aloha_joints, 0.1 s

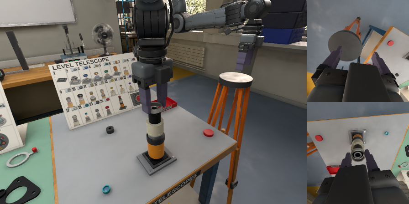R joints 61 54 -93 101 -67 -21 141, 398 -294 1059, -1 0 -100, -14 -99 0, 44. L joints 10 -1 -8 92 0 -102 8, 487 184 1078, 0 0 -100, 0 -100 0, 94. Torso joints 726. Base. Camera 653 -563 1272, -61 63 -48, 74 68 -4
[0.180, -0.026, -0.133, 1.602, -0.007, -1.784, 0.143, 1.00, 1.065, 0.935, -1.620, 1.755, -1.165, -0.363, 2.465, 0.47, 0.726, 0.000, 0.000, 0.000]

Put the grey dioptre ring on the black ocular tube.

[0.180, -0.026, -0.133, 1.602, -0.007, -1.784, 0.143, 1.00, 1.047, 0.926, -1.625, 1.734, -1.140, -0.371, 2.448, 0.43, 0.726, 0.000, 0.000, 0.000]
